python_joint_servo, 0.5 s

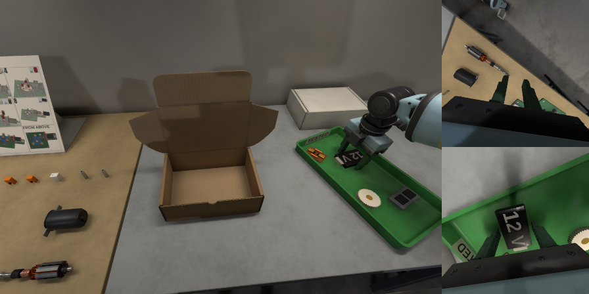R joints 109 57 -100 73 91 -76 -85, 556 -458 16, 0 0 -100, -98 -20 0, 66. L joints 131 110 -91 135 97 -105 51, 251 473 170, 1 1 -100, -42 91 0, 30. Torso joints 434. Base. Head -5 46. Camera 178 -7 496, 69 -6 -72, -9 -100 0
right.servo_j([1.900, 0.992, -1.743, 1.282, 1.595, -1.325, -1.483])
right.gripper.move(0.066)
left.servo_j([2.293, 1.926, -1.583, 2.365, 1.687, -1.839, 0.884])
left.gripper.move(0.030)
torso.move(0.434)
base.move(0.000, 0.000, 0.000)
head.move(-0.088, 0.804)

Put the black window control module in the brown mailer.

right.servo_j([1.898, 0.998, -1.743, 1.296, 1.586, -1.315, -1.473])
right.gripper.move(0.011)
left.servo_j([2.293, 1.924, -1.582, 2.364, 1.687, -1.839, 0.885])
